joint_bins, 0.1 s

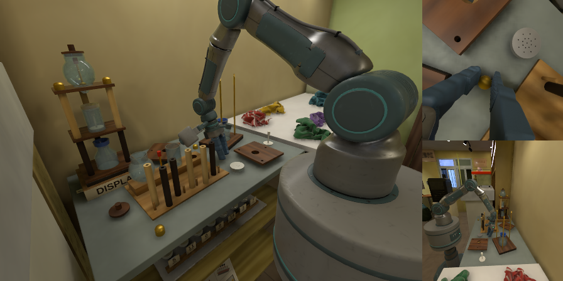R joints -20 51 100 -10 45 -16, 503 137 21, -22 -21 -95, -70 72 0, 25. Torso joints 197. Base. Camera -227 411 453, 87 -27 -41, -32 -95 -6

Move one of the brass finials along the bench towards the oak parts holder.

128 128 128 128 128 128 107 128 128 128 128
